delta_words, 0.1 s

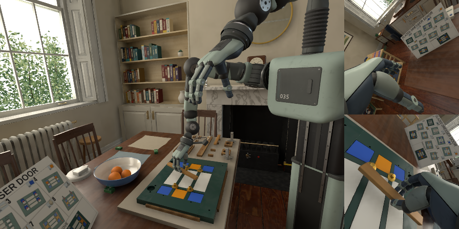R 20 447 778, 1 100 1, -77 1 -64, 15, tips 12 26 105, 20 53 105, 5 54 105, -9 36 46. L 84 55 392, 0 100 0, 90 0 44, 81, tips 13 10 103, 18 -89 104, 3 -89 105, -11 -90 102. Base. Camera 539, -1 23 97, 100 6 0

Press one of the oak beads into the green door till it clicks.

R left 10 near 57 ccw 10 close 14t503520493i498490497m499491497r500500500 L right 0 tipaway 0 B500500500
